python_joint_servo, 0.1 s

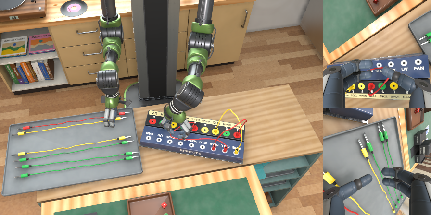R joints 2 -3 110 1 -109 12, 512 -252 88, 58 -13 -80, 78 -20 60, 18, tips 0 -18 129, 12 17 131, -12 17 131. L joints -17 28 80 31 -103 79, 630 18 151, 27 7 -96, -50 -84 -21, 18, tips 0 18 130, 12 -17 130, -12 -16 130. Torso joints 635. Base. Camera 1293 -110 1269, -59 6 -81, 10 99 0
right.servo_j([0.043, -0.058, 1.914, 0.023, -1.911, 0.203])
right.gripper.move(0.018)
right.move_thumb(0.000, -0.018, 0.129)
right.move_index(0.012, 0.017, 0.131)
right.move_middle(-0.012, 0.017, 0.131)
left.servo_j([-0.296, 0.484, 1.395, 0.535, -1.803, 1.385])
left.gripper.move(0.018)
left.move_thumb(0.000, 0.018, 0.130)
left.move_index(0.012, -0.017, 0.130)
left.move_middle(-0.012, -0.016, 0.130)
torso.move(0.635)
base.move(0.000, 0.000, 0.000)

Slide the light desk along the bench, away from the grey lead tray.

right.servo_j([-0.069, -0.081, 1.934, 0.108, -1.907, 0.374])
right.move_thumb(0.000, -0.018, 0.130)
left.servo_j([-0.207, 0.577, 1.210, 0.666, -1.736, 1.506])
left.move_middle(-0.012, -0.017, 0.131)
